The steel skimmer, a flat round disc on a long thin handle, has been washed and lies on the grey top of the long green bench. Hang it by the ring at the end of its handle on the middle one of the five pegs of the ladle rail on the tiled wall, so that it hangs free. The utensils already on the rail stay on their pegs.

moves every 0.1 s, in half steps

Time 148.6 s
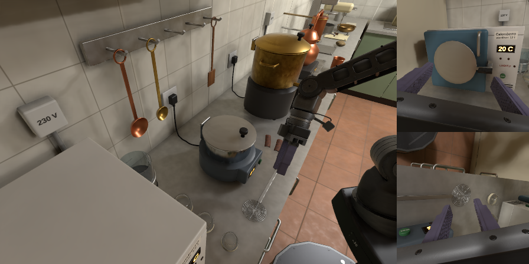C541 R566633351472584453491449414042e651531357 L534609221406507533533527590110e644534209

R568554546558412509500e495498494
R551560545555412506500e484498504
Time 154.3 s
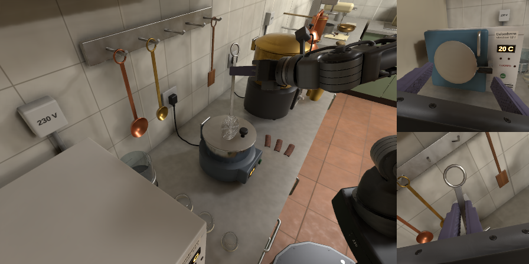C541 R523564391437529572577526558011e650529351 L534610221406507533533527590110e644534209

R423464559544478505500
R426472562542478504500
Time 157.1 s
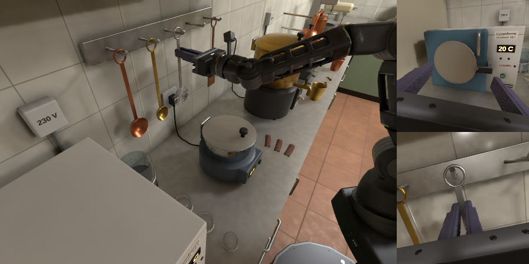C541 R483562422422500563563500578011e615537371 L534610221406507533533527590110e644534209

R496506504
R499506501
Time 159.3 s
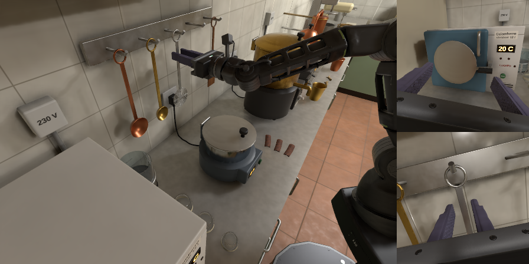C541 R481564422422500563563500578032e614537371 L534610221406507533533527590110e644534209

R532498475500500500540
R549496462500500500540
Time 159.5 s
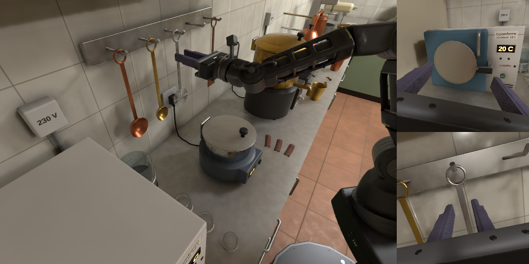C541 R486564419422500563563500578038e617536370 L534610221406507533533527590110e644534209

R564498451500500500540
R572498445500502500540
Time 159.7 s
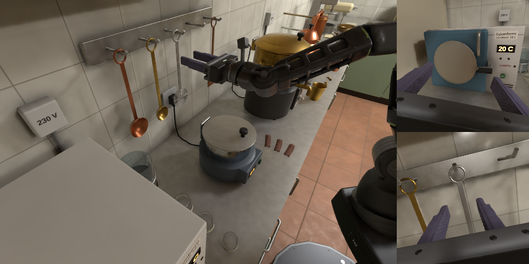C541 R491564414422500563563500578052e623533366 L534609221406507533533527590110e644534209

R575498443500502500540
R577498439500500500540
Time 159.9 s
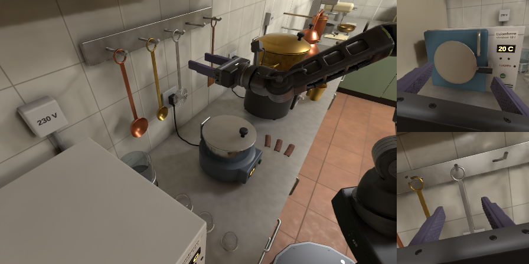C541 R501564406422500563563500578074e630531362 L534610221406507533533527590110e644534209

R568498447500500500540
R549498462
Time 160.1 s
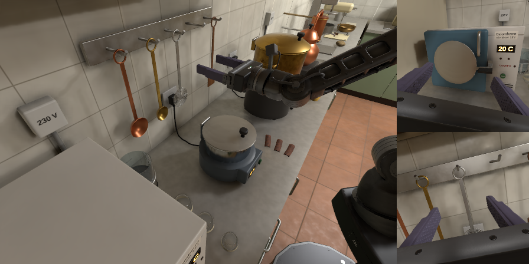C541 R508564401422499563563500578092e637529358 L534609221406507533533527590110e644534209

R530500477
hold
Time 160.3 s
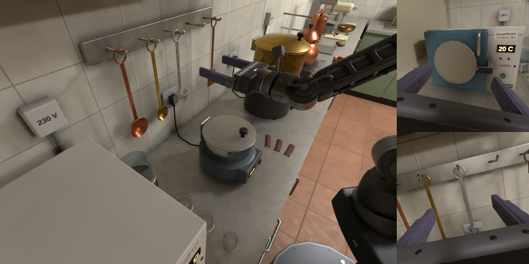C541 R510564399422499563563500578106e640529356 L534609221406507533533527590110e644534209

hold
hold
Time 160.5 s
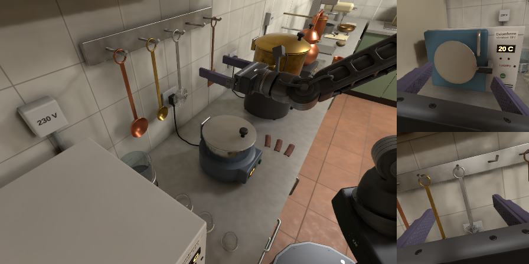C541 R510564399422500563563500578110e640529356 L534610221406507533533527590110e644534209

hold
hold
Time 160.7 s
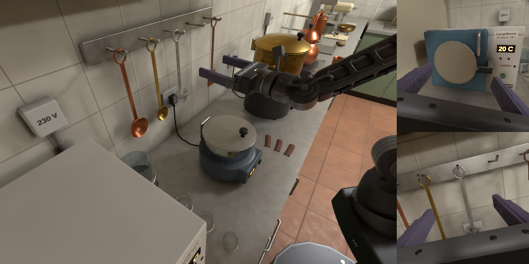C541 R510564399422500563563500578110e640529356 L534609221406507533533527590110e644534209

hold
hold
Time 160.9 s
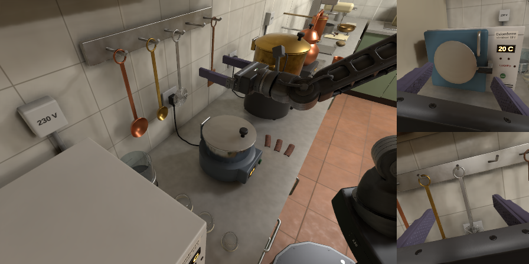C541 R510564399422500563563500578110e640529356 L534609221406507533533527590110e644534209

hold
hold
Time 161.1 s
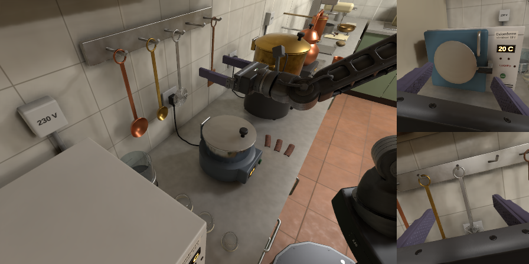C541 R510564399422500563563500578110e640529356 L534609221406507533533527590110e644534209

done
